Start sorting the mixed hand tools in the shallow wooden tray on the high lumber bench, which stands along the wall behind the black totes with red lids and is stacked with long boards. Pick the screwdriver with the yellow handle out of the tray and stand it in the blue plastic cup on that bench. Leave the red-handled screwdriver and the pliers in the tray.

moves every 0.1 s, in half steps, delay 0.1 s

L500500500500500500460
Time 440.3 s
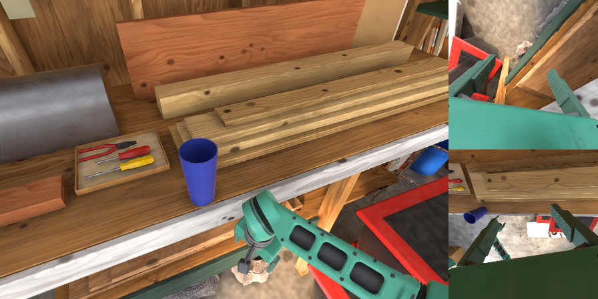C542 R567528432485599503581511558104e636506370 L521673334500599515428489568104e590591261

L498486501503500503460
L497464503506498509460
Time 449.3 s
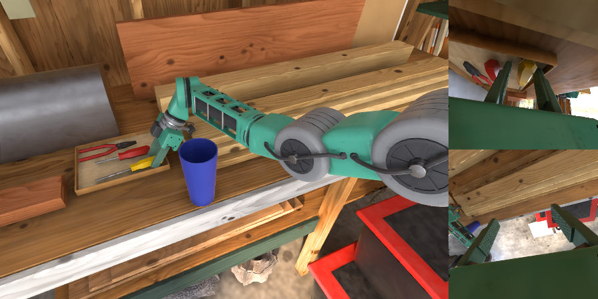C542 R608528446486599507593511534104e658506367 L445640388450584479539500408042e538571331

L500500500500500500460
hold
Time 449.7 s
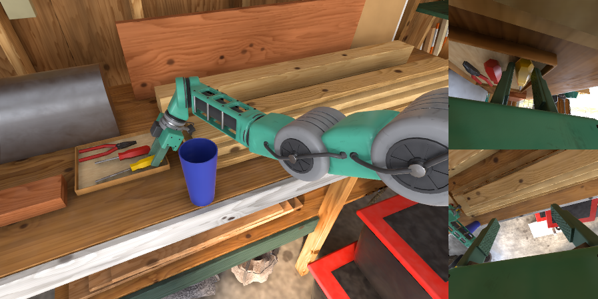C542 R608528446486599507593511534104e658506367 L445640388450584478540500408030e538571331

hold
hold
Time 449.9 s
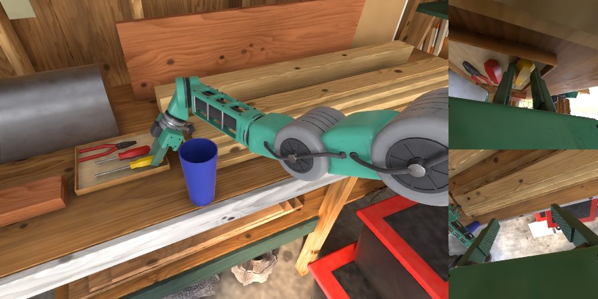C542 R608528446486599507593511534104e658506367 L445640388450584478540500408029e538570331

hold
hold
L500476500
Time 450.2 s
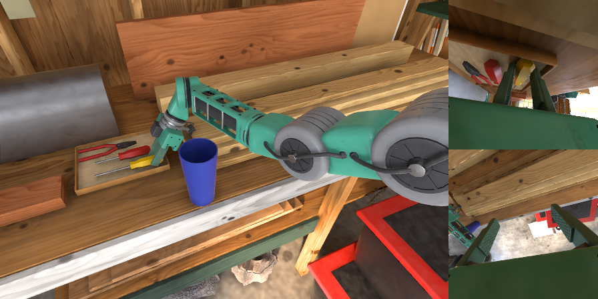C542 R608528446486599507593511534104e658506367 L445640388450584478540500408029e538570331

L500448500
L500420500505496503500
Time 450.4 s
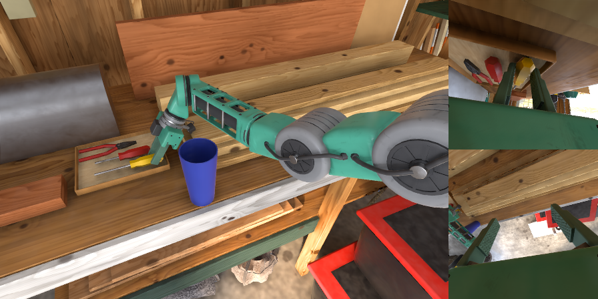C542 R608528446486599507593511534104e658506367 L445633388450584479540501408029e539571331

L503408495513490503500
L509404489527478507500
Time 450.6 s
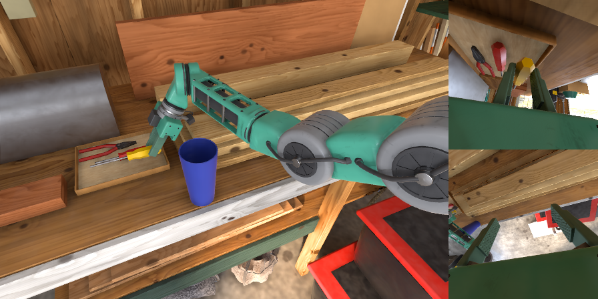C542 R609528446486599507593511534104e658506367 L445625387450584481542505410029e540572329

L514406484540464510500e525528464
L523414479548456510500e527528462
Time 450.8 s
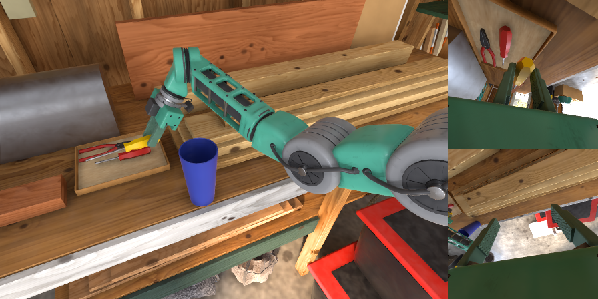C542 R608528446486599507593511534104e658506367 L447613385448585489556524420029e543575325

L525418477550452507500e525522464
L526416474549450505500e523514469
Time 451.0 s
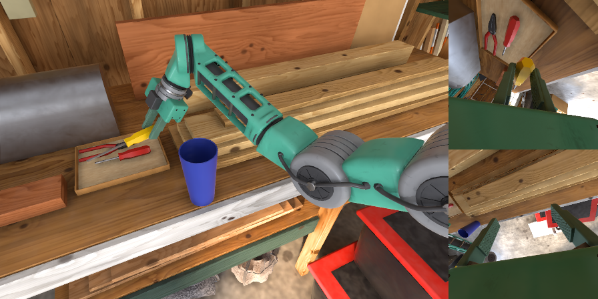C542 R608528446486599507593511534104e658506367 L450606383447585494565535432029e545577321

L530416473549446503500e518510474
L534416472550444501500
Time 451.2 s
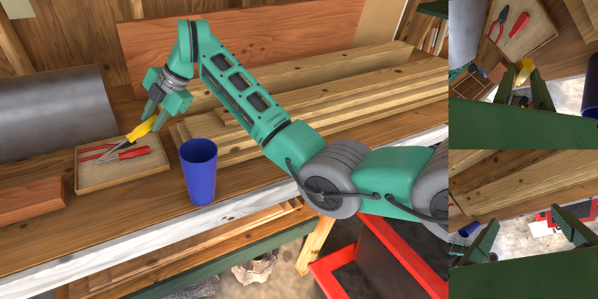C542 R608528446486599506593511534104e658506367 L453597381447585499575547454029e547579318

L536414472549444499500
L535412470549442497500
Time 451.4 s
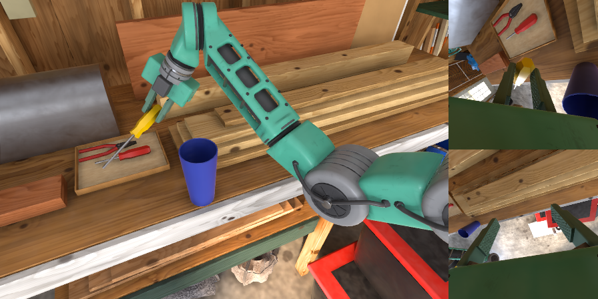C542 R608528446486599507593511534104e658506367 L457588378446584504582553479029e549579315

L537412469547442498500
L538416471547442498500
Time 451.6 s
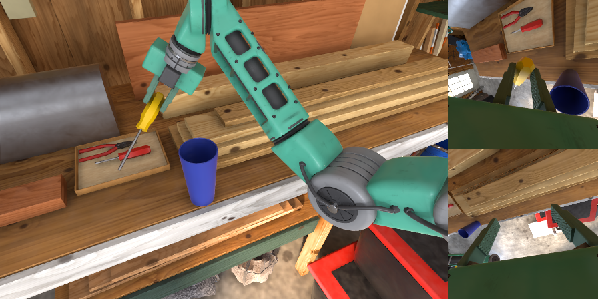C542 R608528446486599507593511534104e658506367 L461578374446584508584554506029e550578314

L538416471549442499500
L536422472550444501500
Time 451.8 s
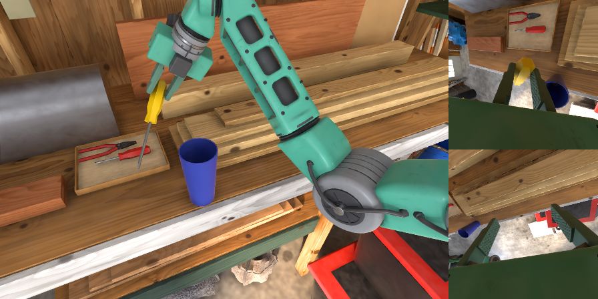C542 R608528446486599507593511534104e658506367 L465569371444582511580550533029e552577312

L535426470550444501500
L534436472550446501500
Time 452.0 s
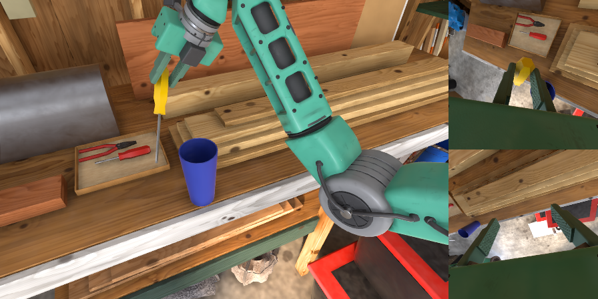C542 R609528446486599507593511534104e658506367 L469561368441579515571542557029e554577310

L532444475549450503500
L529462476547454506500
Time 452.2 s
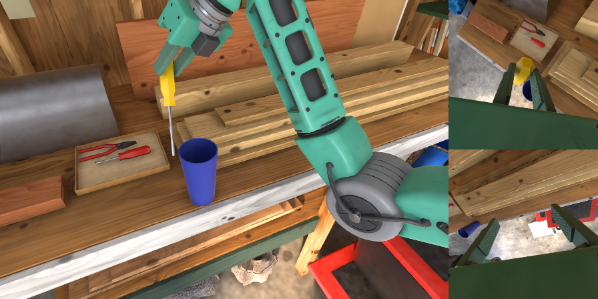C542 R608528446486599507593511534104e658506367 L473554365436575518554528579029e557577308

L525476479543458507500
L522488482536464505500
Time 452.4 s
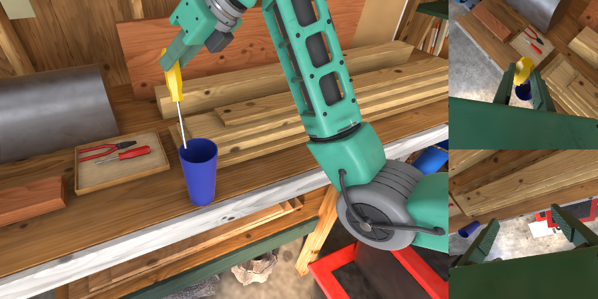C542 R608528446486599507593511534104e658506367 L476552362431570519541515590029e560579305

L517496487532470504500
L511502489526478503500
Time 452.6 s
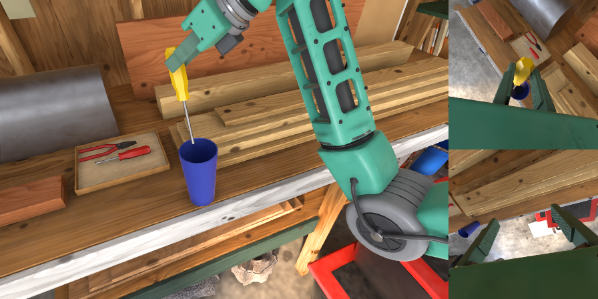C542 R608528446486599507593511534104e658506367 L477552361429568520533507594029e563580302

L508504492518484503500
L505502496e507512494
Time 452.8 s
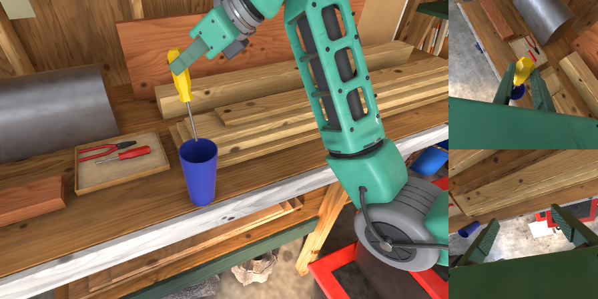C542 R608528446486599507593511534104e658506367 L478552360427565520527501596029e566581300

L502500499502498501500
L500498500
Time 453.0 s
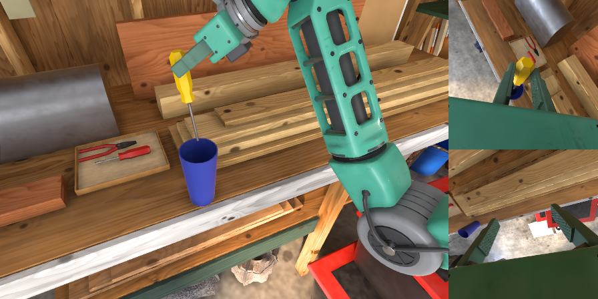C542 R608528446486599507593511534104e658506367 L478552360427565520526500596029e566582300

hold
L500502500
L500520500
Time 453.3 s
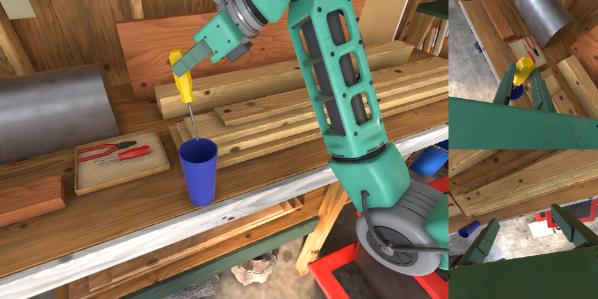C542 R608528446486599507593511534104e658506367 L478553360427565520526500596029e566582300

L500540500
L500562500
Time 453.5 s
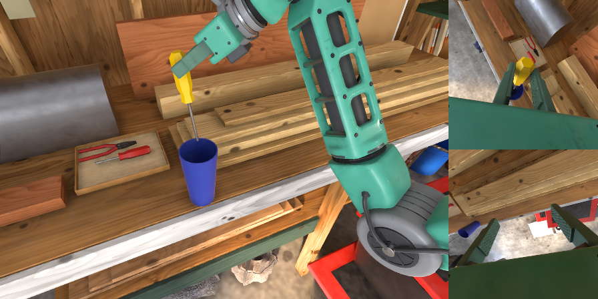C542 R608528446486599507593511534104e658506367 L478555360427565520526500596029e567584298

L500578500
L500586500
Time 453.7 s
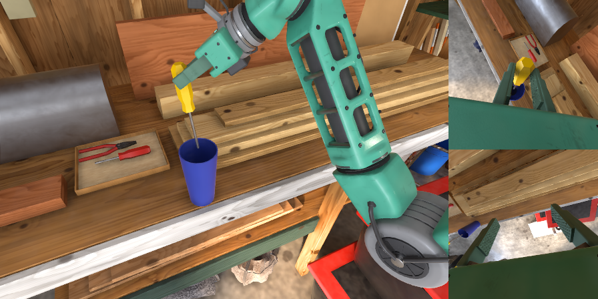C542 R608528446486599507593511534104e658506367 L478562360427565520526500596029e571586294

L500592500
L500590500
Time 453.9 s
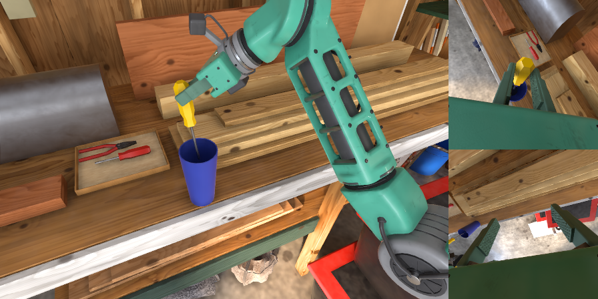C542 R608528446486599507593511534104e658506367 L478572360427565520526500596029e575588289

L500588500
L500580500
